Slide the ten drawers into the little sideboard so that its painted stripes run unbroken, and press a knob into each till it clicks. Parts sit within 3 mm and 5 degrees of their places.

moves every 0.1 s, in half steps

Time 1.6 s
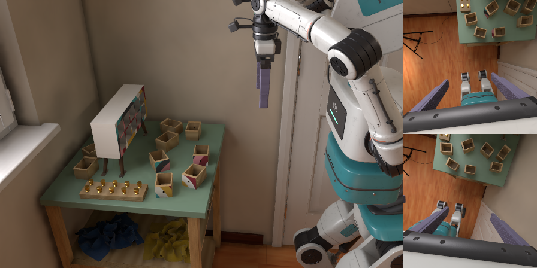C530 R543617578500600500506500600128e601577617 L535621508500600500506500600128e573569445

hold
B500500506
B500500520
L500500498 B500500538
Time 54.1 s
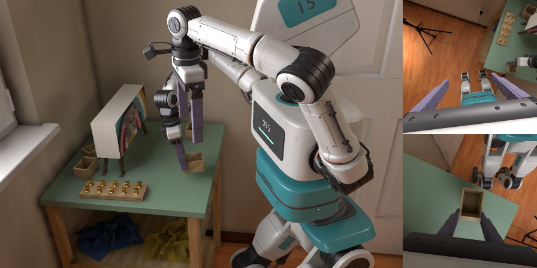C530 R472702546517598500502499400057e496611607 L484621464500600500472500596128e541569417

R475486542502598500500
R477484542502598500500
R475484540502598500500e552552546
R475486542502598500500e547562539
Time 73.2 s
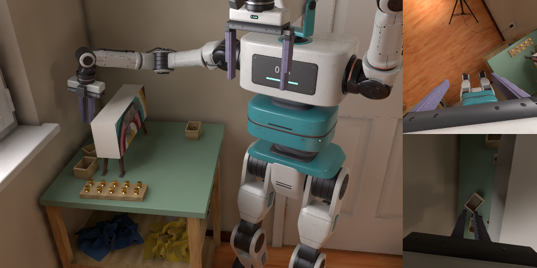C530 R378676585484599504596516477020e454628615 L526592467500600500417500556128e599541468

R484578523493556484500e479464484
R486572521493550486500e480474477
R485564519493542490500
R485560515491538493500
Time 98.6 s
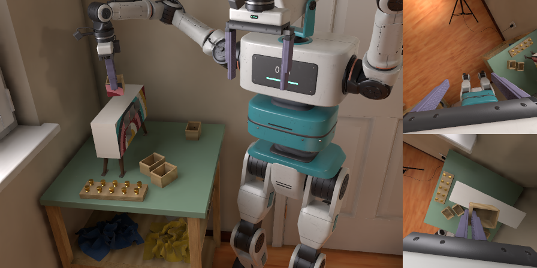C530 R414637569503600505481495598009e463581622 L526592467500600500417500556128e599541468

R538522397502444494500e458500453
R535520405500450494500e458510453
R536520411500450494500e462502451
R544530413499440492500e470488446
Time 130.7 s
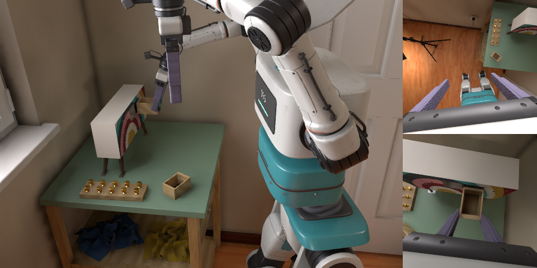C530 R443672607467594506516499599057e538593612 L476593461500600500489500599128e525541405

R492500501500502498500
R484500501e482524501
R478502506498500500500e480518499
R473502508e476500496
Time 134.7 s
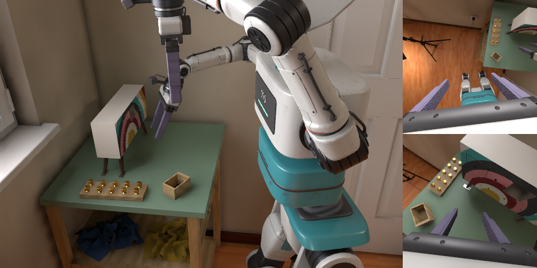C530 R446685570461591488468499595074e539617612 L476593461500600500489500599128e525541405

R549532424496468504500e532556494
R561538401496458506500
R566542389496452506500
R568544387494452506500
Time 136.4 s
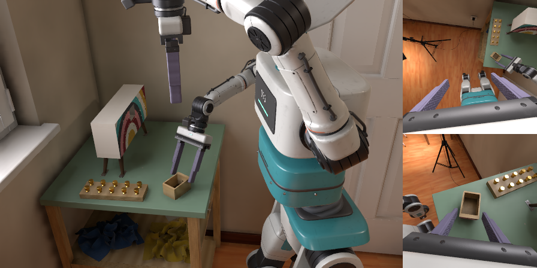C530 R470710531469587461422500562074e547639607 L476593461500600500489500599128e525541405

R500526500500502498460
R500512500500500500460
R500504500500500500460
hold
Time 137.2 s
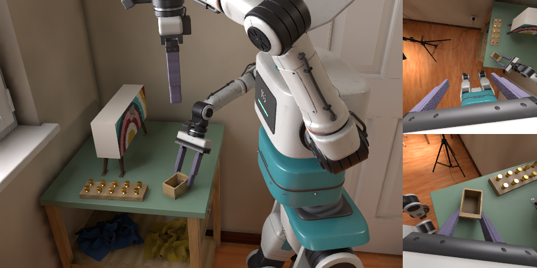C530 R470713531469587461422501562057e547641606 L476593461500600500489500599128e525541405

R495474510500506500500
R486458531500516500500
R478444552500526500500e510446521
R467436575500538500500e523458514
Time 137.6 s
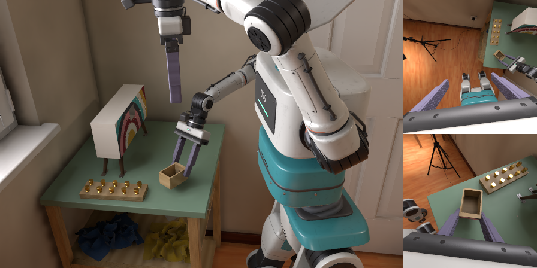C530 R467704538465587464430501571057e548633610 L476593461500600500489500599128e525541405

R457436595500550500500e536488503
R454436608500556500500
R452436614502558500500
R454436616502558500500
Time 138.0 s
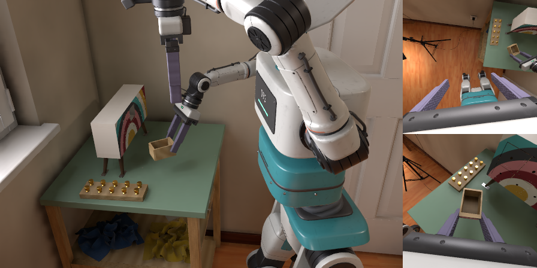C530 R458690560454587481463501593057e554633610 L476593461500600500489500599128e525541405

R452436614502558500500
R454440610502556500500
R453444600502552500500
R456458577500540500500
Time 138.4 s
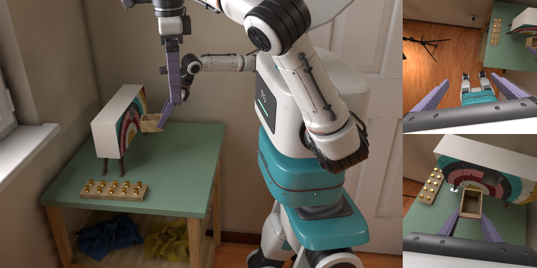C530 R448677583451587501504501600057e549630611 L476593461500600500489500599128e525541405

R460472555502526500500
R470486530502512502500
R479494512500504502500
hold
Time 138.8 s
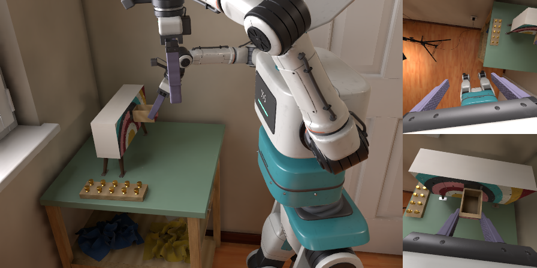C530 R441673591451587508516500599057e544623612 L476593461500600500489500599128e525541405

hold
hold
R496500498
R492500499
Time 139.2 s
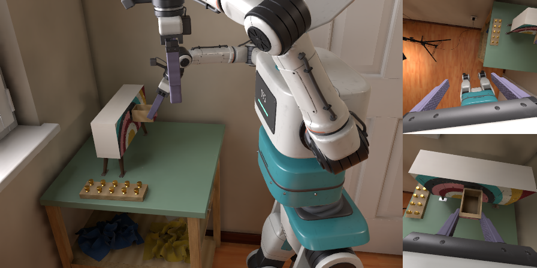C530 R440673591451587507516500599057e543622612 L476593461500600500489500599128e525541405

R484500501
R476500502
R466498505
R460498505
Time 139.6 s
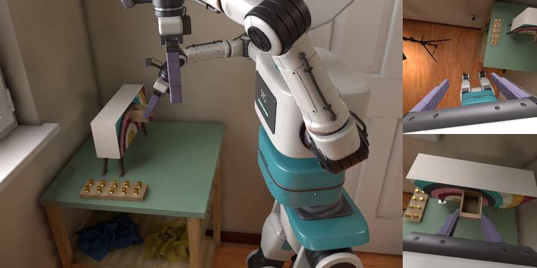C530 R436673591451587508516500599057e538612613 L476593461500600500489500599128e525541405

R454500507500502502500e455414491
R454500507e455428485
R462500507
R474500504500500500513
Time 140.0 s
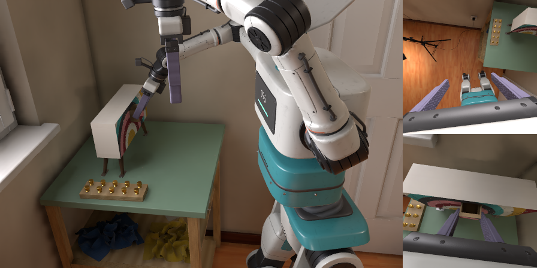C530 R426673593451587508517500599057e528596610 L476593461500600500489500599128e525541405

R488500501
hold
hold
hold
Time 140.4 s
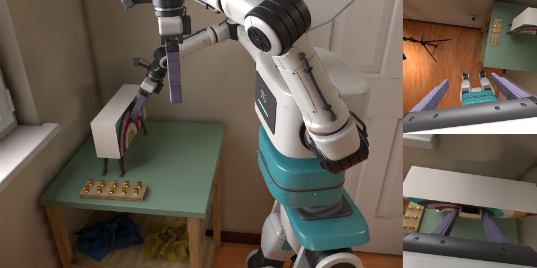C530 R424673593451587508517500599070e526594609 L476593461500600500489500599128e525541405

hold
R506498500
R532500498
R555500488
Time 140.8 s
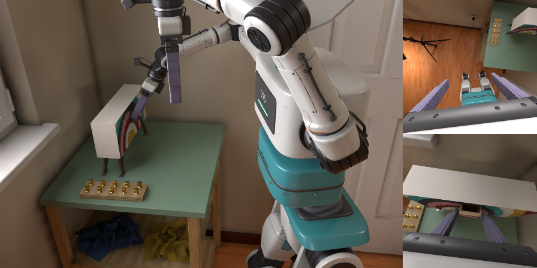C530 R427673593451587508517500599070e530598611 L476593461500600500489500599128e525541405

R538496465500498500500
R504494452
R480498467
R467500492
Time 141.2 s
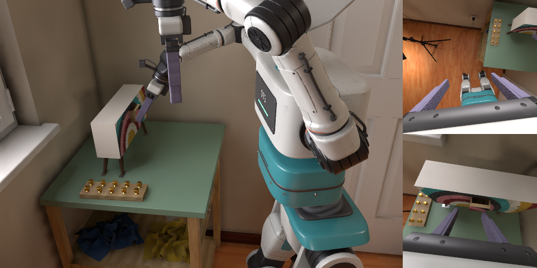C530 R430672585451587508516500599070e530597610 L476593461500600500489500599128e525541405

R462500507
R462500507
R474498504
R486498501
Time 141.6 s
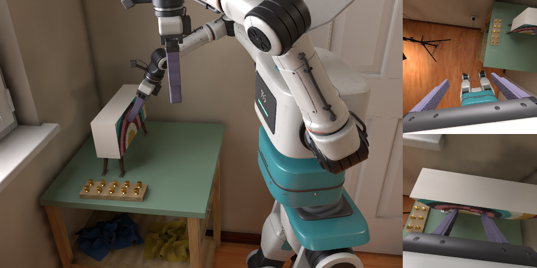C530 R423672586451587508516500599070e522589606 L476593461500600500489500599128e525541405

R494500500
hold
hold
hold
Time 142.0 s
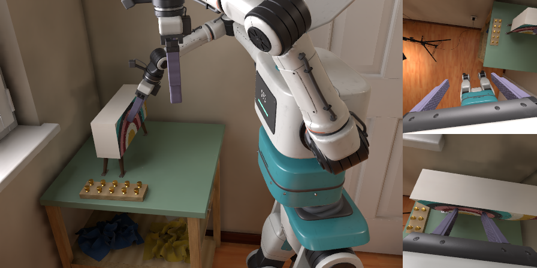C530 R422672586451587508516500599070e521589606 L477593461500600500489500599128e525541405

R510498499
R526492496
R548480494
R562464491
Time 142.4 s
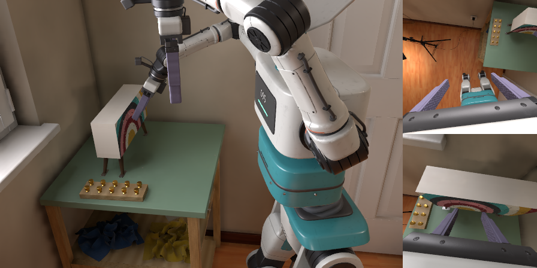C530 R429669585451587508516500599070e528594609 L476593461500600500489500599128e525541405

R555462490
R539468491
R520482497
hold
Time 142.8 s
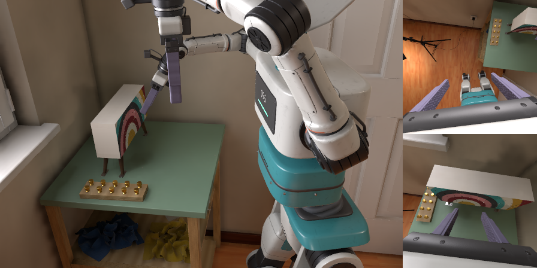C530 R436663584450586508516501599070e537610613 L476593461500600500489500599128e525541405

R502500500
hold
hold
R502502502
R502506504498502498500
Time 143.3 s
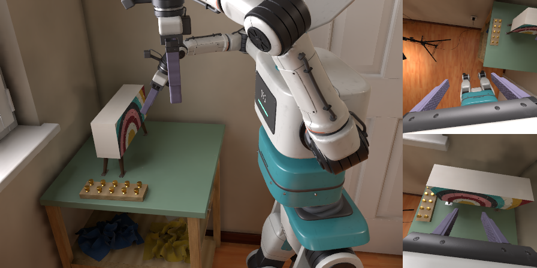C530 R437663584451587508516500599070e537610613 L476593461500600500489500599128e525541405

R504510506496504496500
R506514506492508495500
R509520507487510493500
R510526505485510491500e502532498
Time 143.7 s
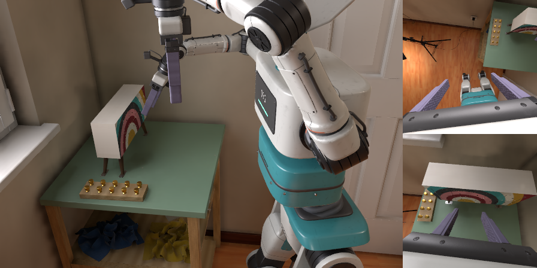C530 R438665585454588506520504598070e537611613 L476593461500600500489500599128e525541405

R512530501483510491500e498538496
R510532493481512489500e496532496
R513538487479512486500e492532495
R508538477475510486500e489538493
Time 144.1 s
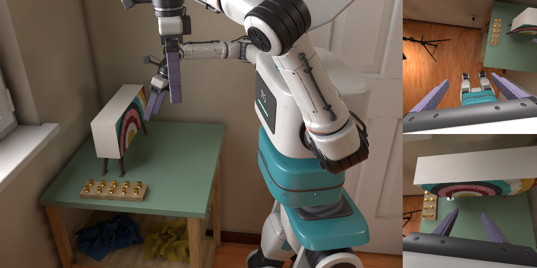C530 R440673584463593495531517594070e536619612 L476592461500600500489500599128e525541405

R508542467473508484500e483544489
R505538454473506484500e477544486
R502534442473504482500e469540482
R501532430472500480500e460538479
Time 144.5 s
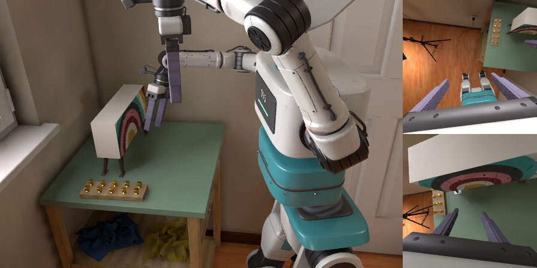C530 R442682574474594477538531587070e531628609 L476592461500600500489500599128e525541405

R496526422472496480500e456534477
R494518416477494482500e450530474
R494512412481490481500e441524468
R494506412485486481500e437516465
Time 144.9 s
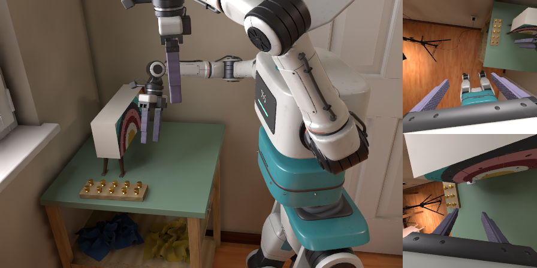C530 R441686556490591460540541582070e520635603 L476592461500600500489500599128e525541405

R492500416489484483500e433506463
R492498422495482484500e433498461
R493494430503482486500e433490459
R492490440509482489500e435482459
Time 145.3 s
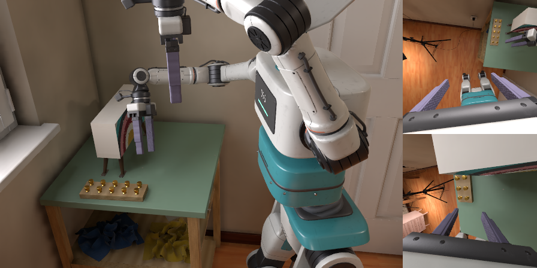C530 R439686539507590456534539586070e505635594 L476593461500600500489500599128e525541405

R492488452513482491500e437474459
R491486465518482493500e443466460
R488484475520484495500e449466460
R487482483522486496500e455464461
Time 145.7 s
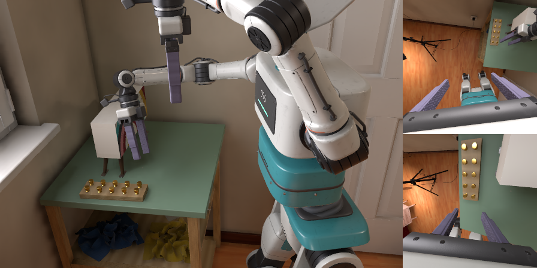C530 R437683530518594470524526594070e492628584 L476592461500600500489500599128e525541405

R487480491522488498500e461460467
R488478497522490500500e468460470
R488478501520492501500e472468470
R488478505518494501500e476470474
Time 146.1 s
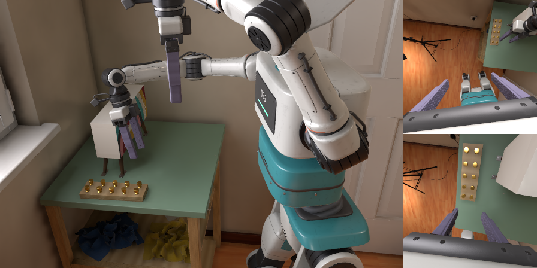C530 R435678529521597487516510598070e485620577 L476592461500600500489500599128e525541405

R488482507516496501500e482474479
R492486505512496501500e489482485
R494490502508498501500e493488490
hold
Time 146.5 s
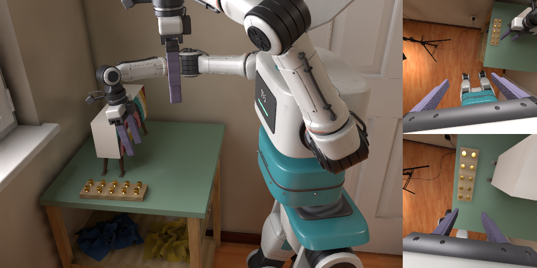C530 R433675530520598497514500599070e482616574 L476593461500600500489500599128e525541405

hold
hold
R496504500500484498460
R488508503500468496460
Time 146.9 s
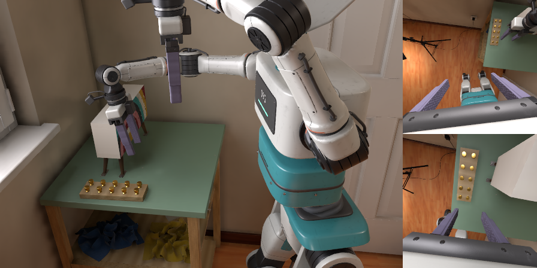C530 R432675531521598498509500600070e481616573 L477592461500600500489500599128e525541405

R478516504501444492460
R470524506503422488500
R463528509505408486466
R459530511507400487500
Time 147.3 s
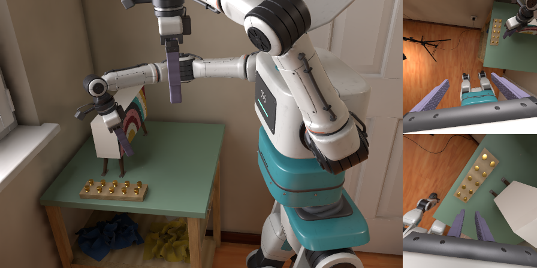C530 R427679532526596509465501594031e475616558 L476593461500600500489500599128e525541405

R455530511511396489500
R451530512513394491500e491498438
R447530512516394495500e493498464
R445528510516396499500
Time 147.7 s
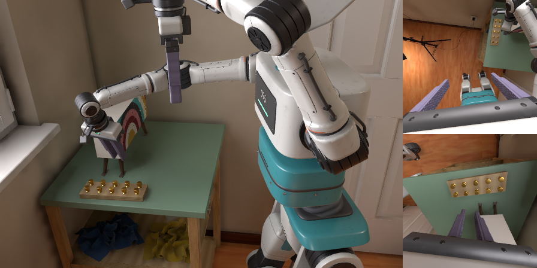C530 R416686534514591538406501533028e472616544 L476592461500600500489500599128e525541405

R444530506516396501500
R442530506516396503500
R440530502516396505500
R442530498515396509500e515496569
